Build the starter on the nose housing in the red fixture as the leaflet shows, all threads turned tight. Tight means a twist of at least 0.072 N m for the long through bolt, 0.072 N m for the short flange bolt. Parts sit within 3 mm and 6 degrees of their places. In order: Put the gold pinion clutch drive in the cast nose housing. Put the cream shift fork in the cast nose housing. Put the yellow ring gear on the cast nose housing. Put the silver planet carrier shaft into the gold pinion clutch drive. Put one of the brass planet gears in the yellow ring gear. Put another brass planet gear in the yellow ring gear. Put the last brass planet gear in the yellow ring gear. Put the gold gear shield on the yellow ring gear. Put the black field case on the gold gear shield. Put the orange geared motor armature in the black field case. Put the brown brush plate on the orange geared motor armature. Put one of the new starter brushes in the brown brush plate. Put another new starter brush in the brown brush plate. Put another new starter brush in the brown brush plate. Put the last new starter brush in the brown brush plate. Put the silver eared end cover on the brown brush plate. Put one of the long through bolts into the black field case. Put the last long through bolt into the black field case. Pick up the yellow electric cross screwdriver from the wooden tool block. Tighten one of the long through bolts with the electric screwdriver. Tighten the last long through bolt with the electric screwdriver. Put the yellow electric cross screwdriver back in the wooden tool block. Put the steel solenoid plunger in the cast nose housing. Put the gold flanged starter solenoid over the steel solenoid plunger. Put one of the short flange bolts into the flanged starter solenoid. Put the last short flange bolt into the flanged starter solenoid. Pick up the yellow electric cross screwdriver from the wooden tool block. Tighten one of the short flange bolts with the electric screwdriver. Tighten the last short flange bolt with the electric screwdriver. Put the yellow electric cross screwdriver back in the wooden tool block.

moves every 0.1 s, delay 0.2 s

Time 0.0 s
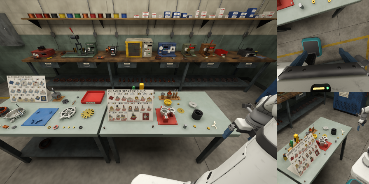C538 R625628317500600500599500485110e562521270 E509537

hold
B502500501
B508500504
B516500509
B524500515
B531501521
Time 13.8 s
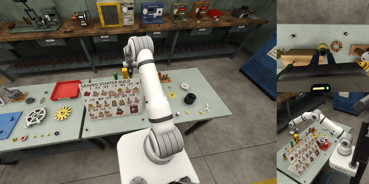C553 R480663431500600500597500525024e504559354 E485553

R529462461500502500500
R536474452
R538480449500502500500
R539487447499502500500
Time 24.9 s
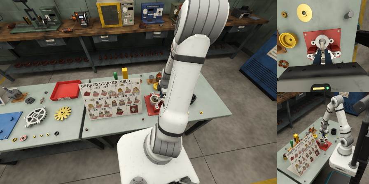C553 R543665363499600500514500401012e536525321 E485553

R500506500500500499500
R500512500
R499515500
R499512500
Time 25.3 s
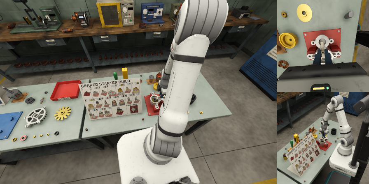C553 R543668364500600500514500401012e536526323 E485553

R500510499
R500508499
R500505500
hold
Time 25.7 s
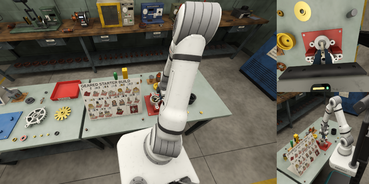C553 R543672363500600500514500401012e537529327 E485553

hold
R500500500500500500510
R500500500500500500508
hold
hold
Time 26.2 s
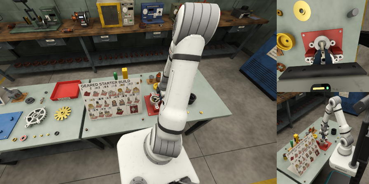C553 R543673363500600500514500401017e537529327 E485553

hold
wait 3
R500491501500500500540
R500483506500500500540
R501481522500498500540
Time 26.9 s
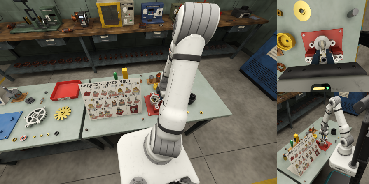C553 R543671363500600500514500401020e537528326 E485553

R502487539500497500540
R503496555500496500540
R503505562500496500540
R503512563500496500540
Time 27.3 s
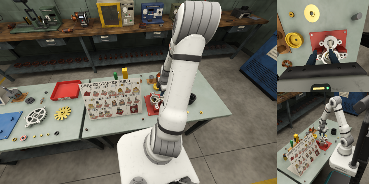C553 R544666380500600500518500402054e536529328 E485553

R502516560500496500540
R502519551501496500500
R502519540501497500500
R501518526501498500500
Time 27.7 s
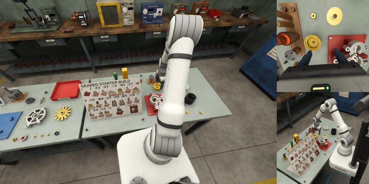C553 R545672401500600499523499403085e537541343 E485553

R501515515
R500509506
hold
hold
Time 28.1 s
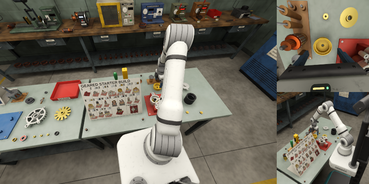C553 R545678409500600500525500403098e538548349 E485553

R500500499
hold
R501504499
R501512499
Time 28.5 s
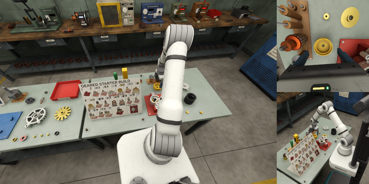C553 R545678409500600500525500403098e538548349 E485553

R501521499
R501528500
R500527499
R500521499
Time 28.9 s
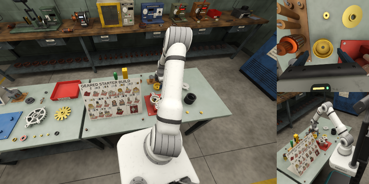C553 R545687408500600500525500403098e539553353 E485553

R500512500
hold
hold
hold
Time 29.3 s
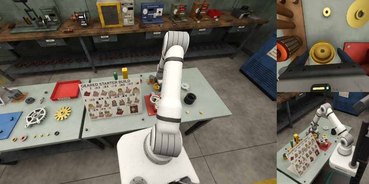C553 R545692408500600500525500403098e539557356 E485553

hold
R500500500500500501460
R500500500500500501460
R500500500500500500460
R500500500500500500460
